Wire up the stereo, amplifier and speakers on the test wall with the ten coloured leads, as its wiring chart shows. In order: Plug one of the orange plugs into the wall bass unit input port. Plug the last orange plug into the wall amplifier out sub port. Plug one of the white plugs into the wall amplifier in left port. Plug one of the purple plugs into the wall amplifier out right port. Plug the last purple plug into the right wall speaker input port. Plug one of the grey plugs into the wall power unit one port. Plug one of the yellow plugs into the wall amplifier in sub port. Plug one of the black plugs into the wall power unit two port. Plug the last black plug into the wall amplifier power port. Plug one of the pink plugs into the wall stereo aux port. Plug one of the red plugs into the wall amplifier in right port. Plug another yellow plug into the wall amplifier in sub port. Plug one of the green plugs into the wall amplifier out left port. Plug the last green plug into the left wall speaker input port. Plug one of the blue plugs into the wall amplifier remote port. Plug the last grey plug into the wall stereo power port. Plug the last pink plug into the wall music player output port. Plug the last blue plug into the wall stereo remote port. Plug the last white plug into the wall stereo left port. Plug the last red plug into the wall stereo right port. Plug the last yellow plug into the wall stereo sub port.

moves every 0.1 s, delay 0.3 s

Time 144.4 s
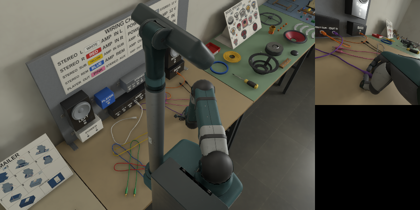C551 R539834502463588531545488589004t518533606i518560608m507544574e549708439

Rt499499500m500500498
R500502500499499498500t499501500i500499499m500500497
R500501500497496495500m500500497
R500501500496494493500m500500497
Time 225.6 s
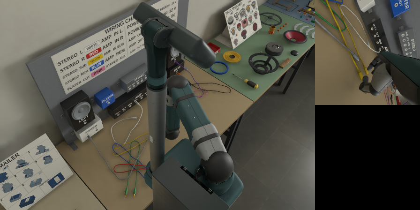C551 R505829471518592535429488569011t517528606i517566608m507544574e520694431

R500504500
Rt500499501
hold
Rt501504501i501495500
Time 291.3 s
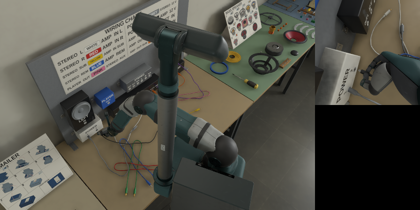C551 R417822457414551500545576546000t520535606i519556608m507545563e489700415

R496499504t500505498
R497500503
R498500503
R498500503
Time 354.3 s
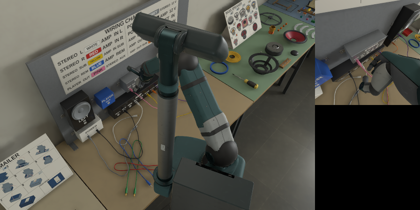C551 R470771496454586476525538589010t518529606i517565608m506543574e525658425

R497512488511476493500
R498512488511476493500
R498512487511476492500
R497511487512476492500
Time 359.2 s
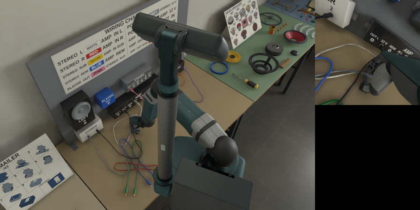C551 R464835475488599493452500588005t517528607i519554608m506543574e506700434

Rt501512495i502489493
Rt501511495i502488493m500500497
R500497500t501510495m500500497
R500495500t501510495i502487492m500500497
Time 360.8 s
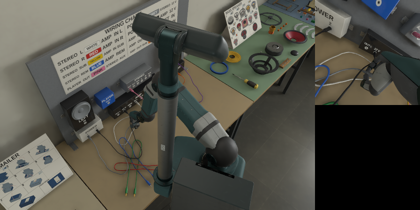C551 R464822475488599493452500588000t518534606i519553609m507544563e507688432

Rt500507497i502492494m500500503
Rt500500499i500503498m500499506
Rt500495501i499510499m500501508
Rt500494501i498511499m500500506
Rt499494502i498510500
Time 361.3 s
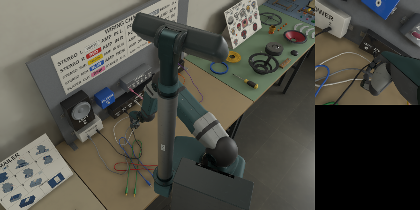C551 R464822475488599493452500588000t518534606i519554609m507544564e507688432

Rt499498500i499504500m500499504
Rt500500499i500500501
Rt500501499i500498500
R500497500
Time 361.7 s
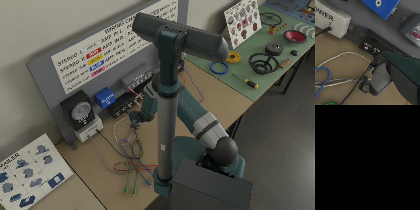C551 R464822475488599493452500588012t518528607i517566608m507544571e507688432

R500495500
R500492500
R500490500
R500487500
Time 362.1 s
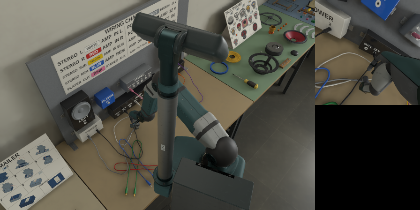C551 R464822475488599493452500588011t517528606i517565608m507544574e507688432

R500484500
R500483500
R501485499
R500488500
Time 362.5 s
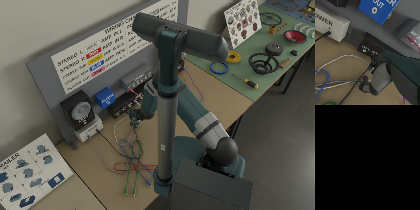C551 R464817476488599493452500588011t517529606i517565608m507544574e508684431

R500491500
R500495500
R500498500
hold
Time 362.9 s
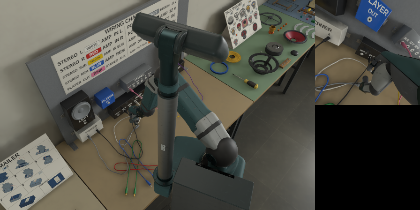C551 R464811476488599493452500588011t517529606i517565608m507544574e510678429

hold
Rt499489501i499512500
Rt497484509i498517508
Rt498484509
Rt498489506i499509506
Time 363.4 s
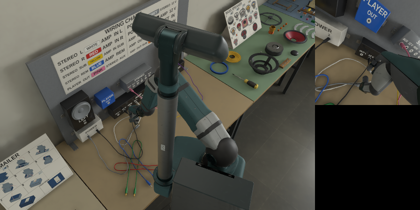C551 R464810475488599493452500588011t517528607i517565608m507544574e510677429

hold
Ri500502501
hold
hold
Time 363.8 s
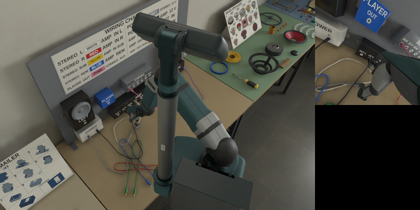C551 R464810475488599493452500588038t515511615i515583616m507544574e510677429

R499500489500501502500t502511492i501488491
R497500476499502504500t502513491
R496500467498502506500i501490493
R494501460498503508500t501506497i501493498
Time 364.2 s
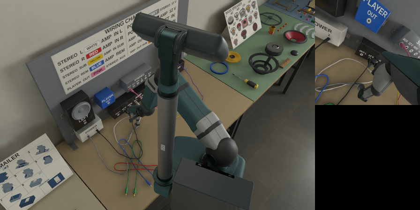C551 R464810475487599493452500588039t515510615i515584616m507544574e510677429

R493502453497503509500t501508499
R492502448496502510500i501495500
R492502447496501510500t500498500
R492503449495501510500t500500499i501494498m500500498
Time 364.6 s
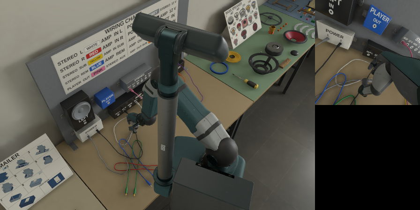C551 R462810460477597491455497589019t517523607i517569608m507544574e506676425

R492506454495500509500t500501500i500499500m499500500
R493510460496499507500m500500501
R495517470497498504500t500501500i500499500m500500501
R496523480499497502500t501504498i501495498m500500498
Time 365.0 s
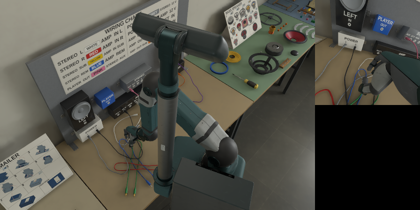C551 R458811438463592486458496591013t517526606i518564607m507544573e499677417

R497523487t501501500i500501500m499500500
R498519490500498500500t500500501i499502501m500500501
R498513493
R499508495500499500500
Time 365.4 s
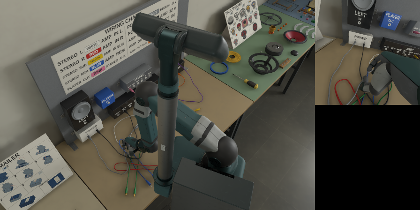C551 R456819426458589482455497589008t518529605i518562606m506544573e492685413

R499504498
R500502499
hold
R501500500
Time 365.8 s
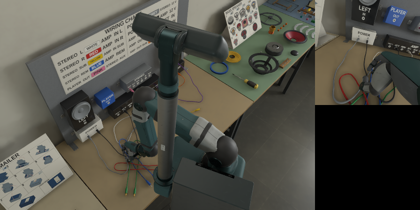C551 R455824424459589481453497588010t518529607i517565608m506544574e489691413

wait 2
R492504496499500501500
R485509492498499501500
R481511490497499501500
R481512489497499502500
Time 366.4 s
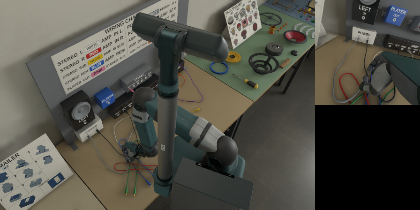C551 R456825424459589481453497588010t517529607i517565608m506544574e489692413

R486514492498499502500
R492515496
R496512498
R499509499
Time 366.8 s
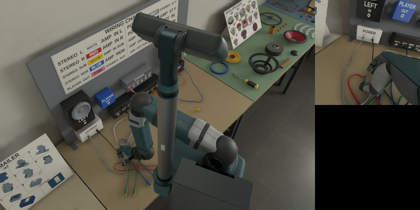C551 R448829419457587477452499588010t517529607i517565608m506544574e485697409

R501505499
hold
Rt500505500i501495500
R500501500
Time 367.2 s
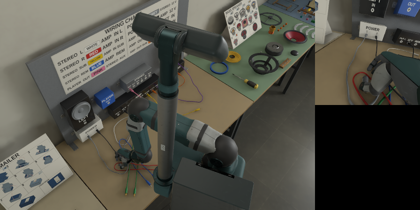C551 R446835418456587476451500587010t518529607i517565608m506544574e484703408

hold
Ri500495500
Ri500495500
Rt499497500i500495500
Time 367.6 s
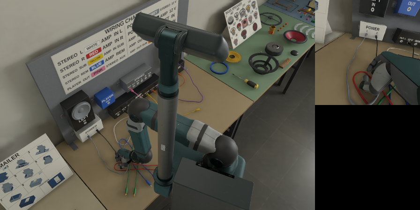C551 R446835418456587476451500587005t518532606i518561608m506544574e484703408

Ri500495500
Ri500495500
Ri501496500
Ri501496500
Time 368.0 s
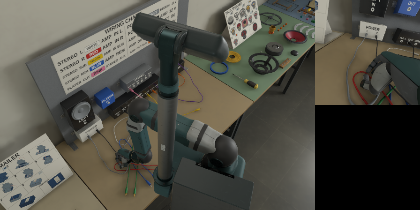C551 R446835418456587476451500587001t518534606i519556608m506544574e484703408

Ri501496499
Rt500501500i500499499
Rt500504499i500497498m500500498
Rt500506498i500496497m500500497
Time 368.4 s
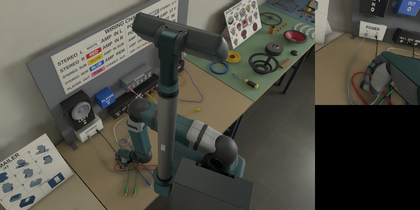C551 R446835418456587476451500587000t518532606i520551608m506544574e484703408

R499497500500500500500t500506498i501495497m500500497
R497491501t500506498i501494497m500500497
R496483501t500505498i501495497m500500497
R496476500t500503499i500496498m500500497
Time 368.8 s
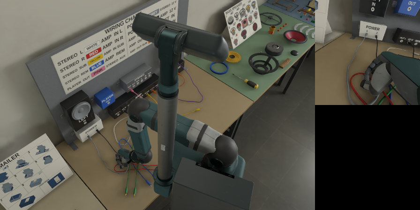C551 R446835418456587476451500587000t518535605i520549607m506544573e484703408

R496468500500500501500m500500497
R496462500m500500497
R497459499499501501500t500504499
R497458499t500503499m500501498
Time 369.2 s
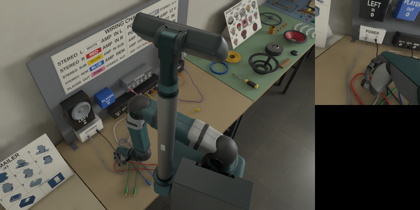C551 R444828419456587476451500587000t518535606i520549607m507544569e485696407

R496457500t500504498i501496497
R496457500500500501500t500505498i501495497
R496458499t500504498m500500499
R496458499499500501500i501496497
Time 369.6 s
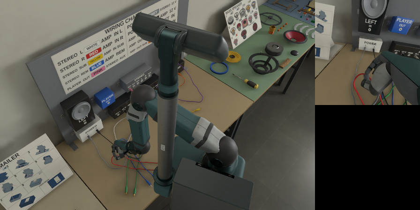C551 R443810419455586475452500588000t518535606i519549608m507544566e489679405

R496458500499501501500
R497458500m500500501
R497457500500500501500
R496457499500500501500
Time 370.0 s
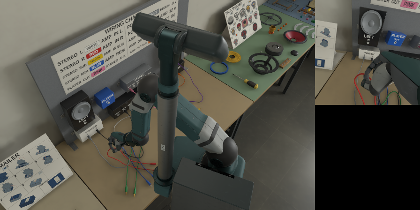C551 R441792419453585475452499588000t518535606i520548608m507545565e498663400

R496457500499501501500
R497458501
R502463507499502501500
R509473518499506502500
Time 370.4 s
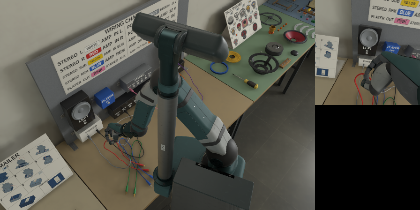C551 R440773419452584475453499588000t518535606i520548608m507545566e509648394

R514484529499509503500
R518494535499510502500
R521499537499511502500
R522501538500511503500
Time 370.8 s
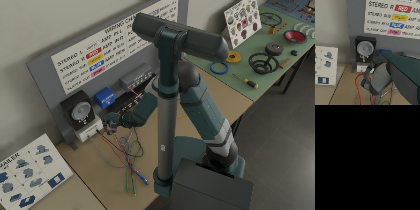C551 R441757423449583477458499591000t518535606i520548608m507545566e521639389

R522501538500511503500t500505498i501495497
R523501539500511502500t500504498i500496497
R523501539500511502500t500505498i500495497m500500499
R523501539500511503500t500504498i500496497
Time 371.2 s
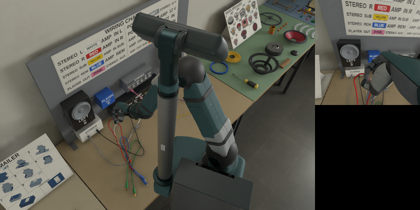C551 R449756438442580484473499596000t518535606i520548608m507545566e524639394

R523501539500511503500
R523501538500511502500
R523501538500511502500t500505498i501495497
R523501538500510503500t500506497i501494496m500500499
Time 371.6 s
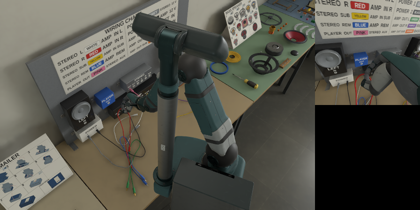C551 R458756455437578494489499599000t518535606i520548608m507545565e527640400

R523501538500510503500t501507497
R523501538500510503500i501493495m500500498
R525506533501509502500t500507497i500494496
R529515525501509502500t500506497i500495496
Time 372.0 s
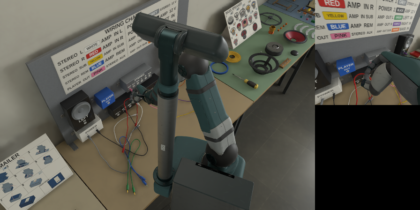C551 R467756471434575503505500600000t518535607i520548608m507545565e529642407

R531522515500508502500
R532527506500507501500t500504498i500496497m500500501
R532530500501506501500i501496497m500500502
R532532498501506501500
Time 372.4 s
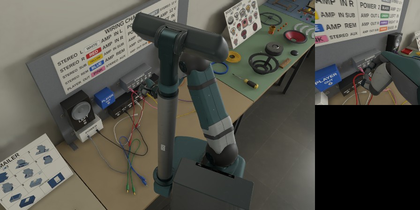C551 R477759485432573513519500598000t518535607i520548608m507545563e531646414

R532531499500506501500m500500502
R533529499500507501500
R536525499500507501500
R538522499500508500500
